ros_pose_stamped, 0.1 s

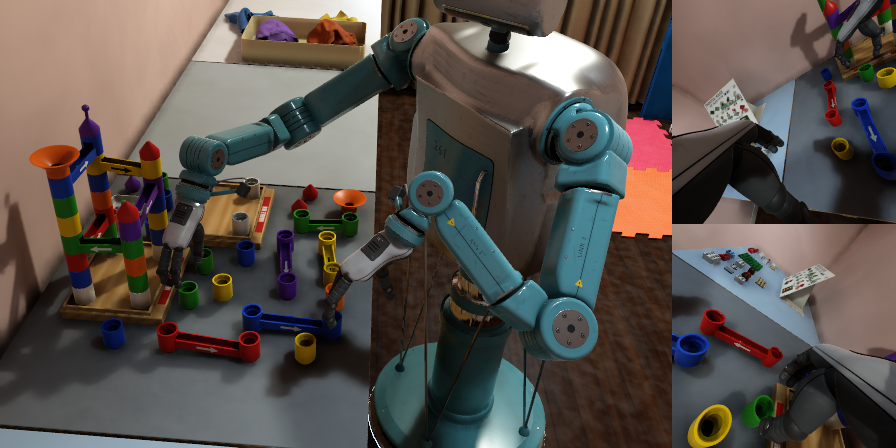R 645 -151 831, 0 0 -100, 82 57 0, 57, tips 15 11 124, 21 82 125, 4 83 125. L 462 167 916, 0 0 -100, -100 0 0, 96, tips 15 12 123, 21 -106 124, 4 -106 125. Base. Camera 960 863 1663, -44 -69 -57, -86 51 4
right_pose: {position: {x: 0.6448, y: -0.1509, z: 0.8311}, orientation: {x: 0.462, y: 0.887, z: 0.001, w: 0.000}}
right_gripper: {position: 0.0567}
right_thumb: {thumb_x: 0.0152, thumb_y: 0.0108, thumb_z: 0.1243}
right_index: {index_x: 0.0210, index_y: 0.0823, index_z: 0.1255}
right_middle: {middle_x: 0.0042, middle_y: 0.0826, middle_z: 0.1252}
left_pose: {position: {x: 0.4619, y: 0.1667, z: 0.9164}, orientation: {x: -0.707, y: 0.707, z: -0.001, w: 0.000}}
left_gripper: {position: 0.0960}
left_thumb: {thumb_x: 0.0152, thumb_y: 0.0120, thumb_z: 0.1231}
left_index: {index_x: 0.0212, index_y: -0.1057, index_z: 0.1242}
left_middle: {middle_x: 0.0041, middle_y: -0.1062, middle_z: 0.1253}
base: {forward: 0.0000, left: 0.0000, turn_left: 0.000}

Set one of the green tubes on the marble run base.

right_pose: {position: {x: 0.6452, y: -0.1549, z: 0.8241}, orientation: {x: 0.431, y: 0.902, z: 0.001, w: 0.000}}
right_gripper: {position: 0.0570}
right_thumb: {thumb_x: 0.0154, thumb_y: 0.0104, thumb_z: 0.1244}
right_index: {index_x: 0.0210, index_y: 0.0825, index_z: 0.1255}
left_pose: {position: {x: 0.4618, y: 0.1668, z: 0.9164}, orientation: {x: -0.707, y: 0.707, z: -0.001, w: 0.000}}
base: {forward: -0.0001, left: 0.0000, turn_left: 0.000}
